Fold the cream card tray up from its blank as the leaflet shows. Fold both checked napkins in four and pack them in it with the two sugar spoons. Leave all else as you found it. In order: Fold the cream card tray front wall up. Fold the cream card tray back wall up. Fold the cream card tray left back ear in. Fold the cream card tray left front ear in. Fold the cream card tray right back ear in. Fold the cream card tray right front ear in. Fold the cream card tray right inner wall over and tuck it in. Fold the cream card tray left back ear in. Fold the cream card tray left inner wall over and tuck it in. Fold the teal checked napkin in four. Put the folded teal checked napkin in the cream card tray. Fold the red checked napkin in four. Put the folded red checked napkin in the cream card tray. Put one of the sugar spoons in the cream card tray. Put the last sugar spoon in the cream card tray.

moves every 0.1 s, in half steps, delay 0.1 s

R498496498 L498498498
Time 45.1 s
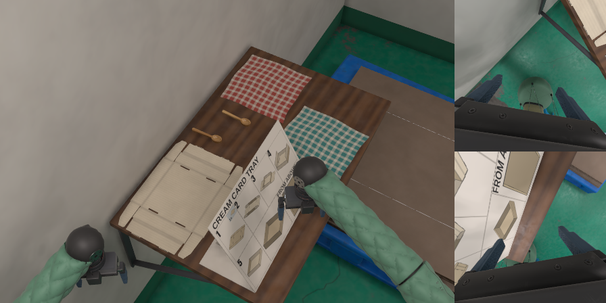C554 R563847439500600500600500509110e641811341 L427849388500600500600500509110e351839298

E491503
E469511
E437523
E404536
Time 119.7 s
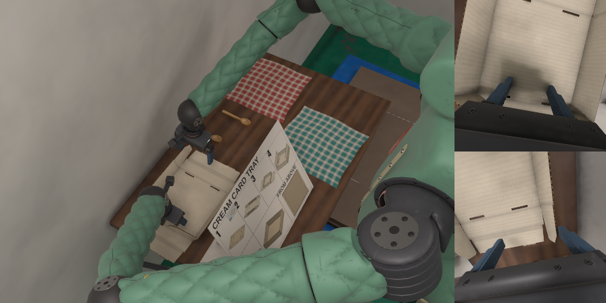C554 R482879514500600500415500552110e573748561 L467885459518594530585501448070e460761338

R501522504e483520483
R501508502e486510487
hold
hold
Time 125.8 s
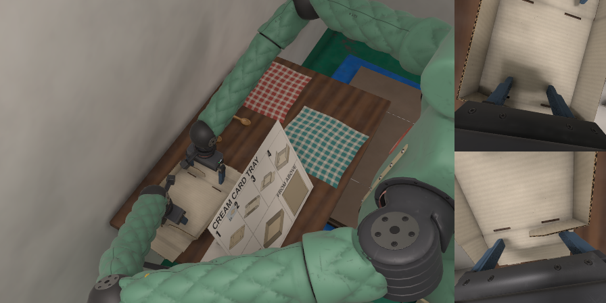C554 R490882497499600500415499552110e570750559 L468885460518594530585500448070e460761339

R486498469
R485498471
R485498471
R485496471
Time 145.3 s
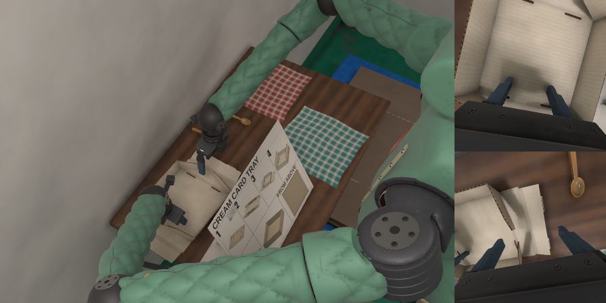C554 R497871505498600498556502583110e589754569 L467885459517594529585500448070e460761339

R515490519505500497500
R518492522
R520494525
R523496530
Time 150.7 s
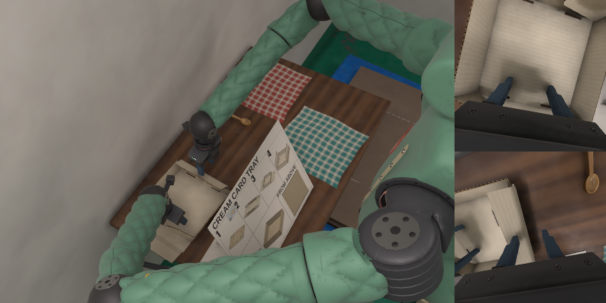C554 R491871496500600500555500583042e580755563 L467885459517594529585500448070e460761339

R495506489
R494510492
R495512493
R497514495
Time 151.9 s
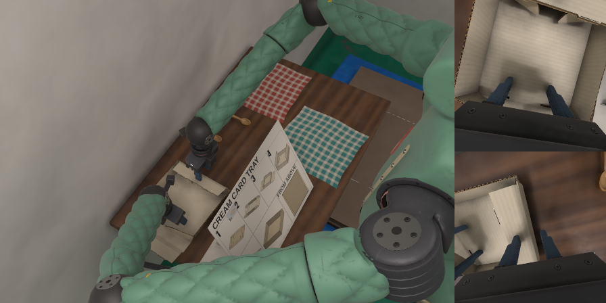C554 R489874493500600499555501583041e577758561 L467885459517594529585501448070e460761340

hold
hold
hold
hold
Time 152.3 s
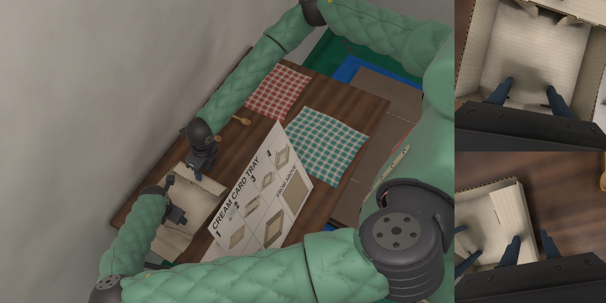C554 R489874493500600499555501583041e577758561 L467885459517594529585500448070e460761339

hold
hold
R503506501
R505506504
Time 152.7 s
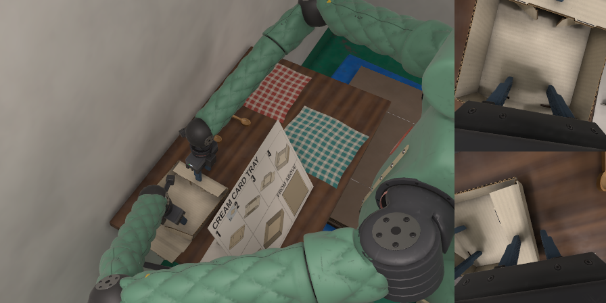C554 R489875493500600499555500583042e577758561 L467885459517594529585500448070e460761339

R506506505
R507506507
R508506509
R508508509
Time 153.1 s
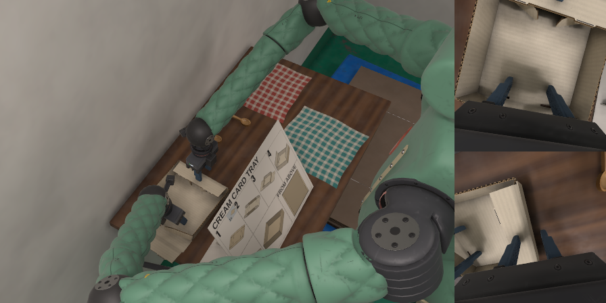C554 R490875493500600499555501583043e578758561 L467885459518594530585500448070e460761339

hold
R506510505
hold
R505510504
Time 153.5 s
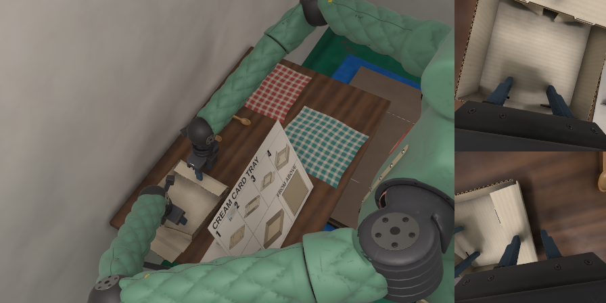C554 R490875494500600499555501583043e578758561 L467885459518594530585501448070e460761339

hold
hold
hold
R504508502
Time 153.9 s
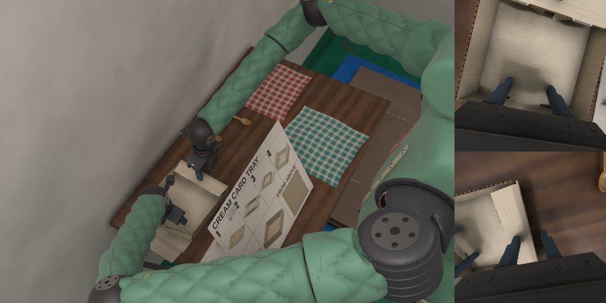C554 R490876494500600499555501583042e578758561 L467885459518594530585501448070e460761339

R504512502
R504514502
R504516502
R504516502
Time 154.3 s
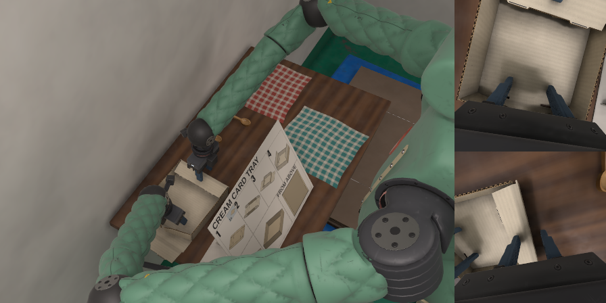C554 R490877494500600500555500583042e578759561 L467885459518594530585501448070e460761339

R503514501
R503514501
R503516501
R504516502
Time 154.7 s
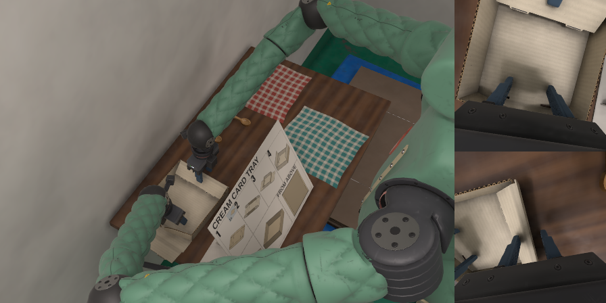C554 R490879494500600500556500583042e578760560 L467885459518594530585501448070e460761339

R504516502
R505514504
R507512503
hold
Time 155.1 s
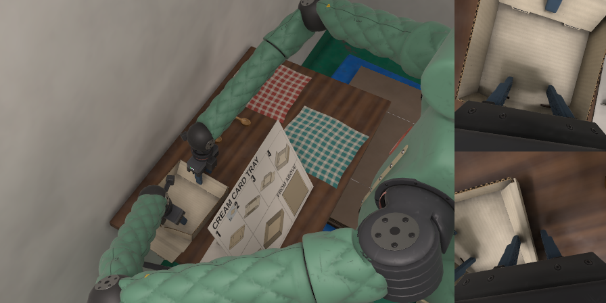C554 R490881494500600499556501583043e577762560 L467885459518594530585500448070e460761339

hold
hold
R503504501502500499496
R502506499
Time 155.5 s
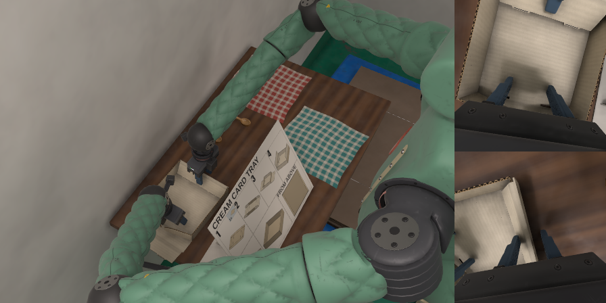C554 R490881494500600499556501583040e577762559 L467885459518594530585501448070e460761339

R501506497502500499496
R501506497
R502506499502500499496
hold
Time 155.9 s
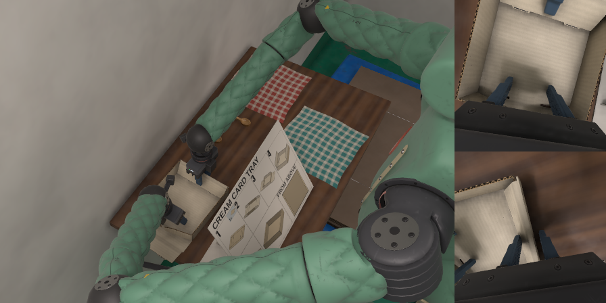C554 R489882493500600500556500583033e576762558 L467885459518594530585501448070e460761339

R506504501502500499496
hold
R504504502502500499496
hold
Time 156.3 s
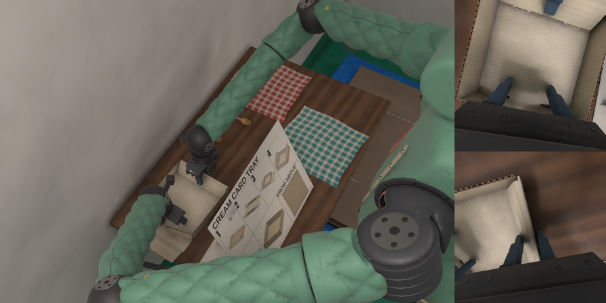C554 R489882492500600500556500583026e576763558 L467885460518594530585501448070e460761339

R504504502500500500496
hold
R507502503502500499496
hold
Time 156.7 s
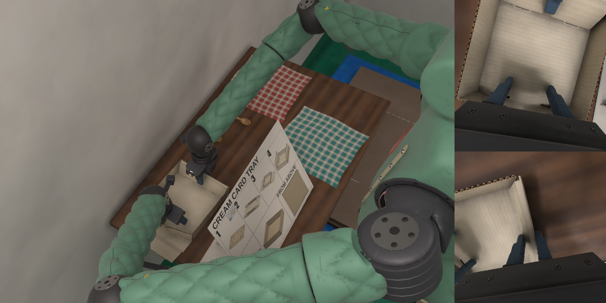C554 R489882492500600500556500583021e576763558 L467885460518594530585501448070e460761339

hold
R506500501497500502500
R503500501493500505496e506506501
R503500501492500506500e506504501
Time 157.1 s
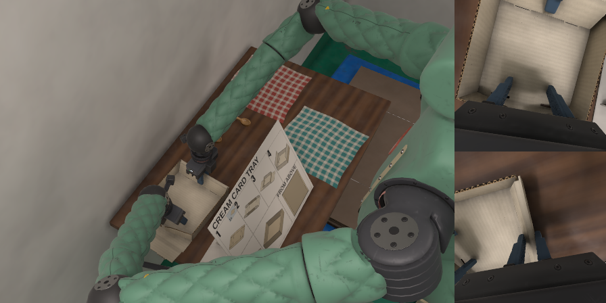C554 R489882492498600497556504583020e578763559 L467885460518594530585501448070e460761339

R503498501492500506506
R502498499492500506500
R502498499492500506500
R501496497490500507500
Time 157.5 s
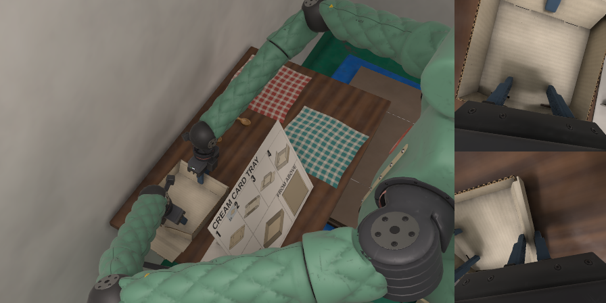C554 R489882492494599491555511582019e581763561 L467885460518594530585501448070e460761339

R501496497490500507500
R499496496490500507506
R499494496490500507500
hold
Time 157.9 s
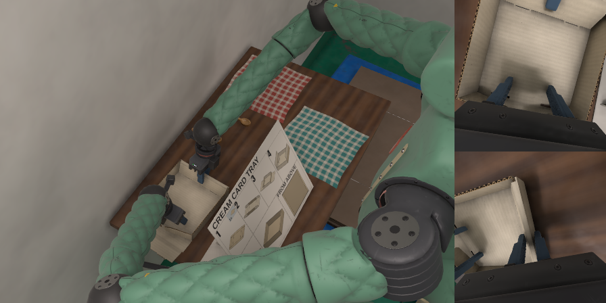C554 R489882493489598484555519581019e585764563 L467885460518594530585500448070e460761339

hold
R501496494498500501500
hold
hold
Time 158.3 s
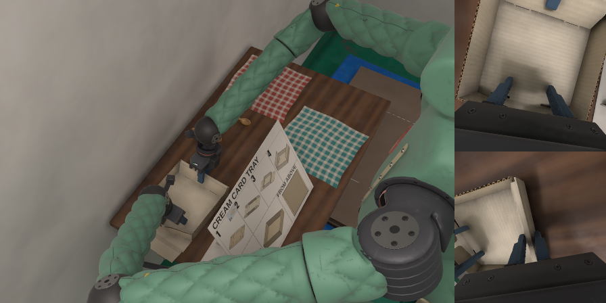C554 R489882493489598484555520581019e586764563 L467885460518594530585500448070e460761339

R501496494498500501492
hold
R502496496
hold
hold
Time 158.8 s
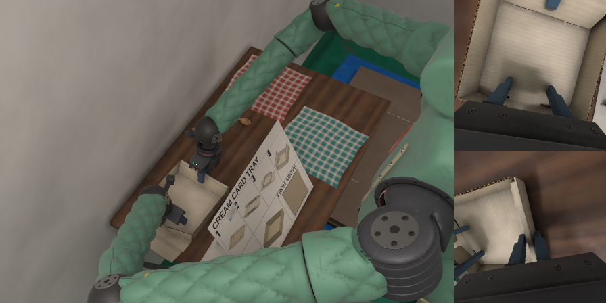C554 R489882493489598483555520581018e586765563 L467885460518594530585500448070e460761339

hold
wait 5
R503498498505500497512
R503502498512500492500
R503504498513500491500
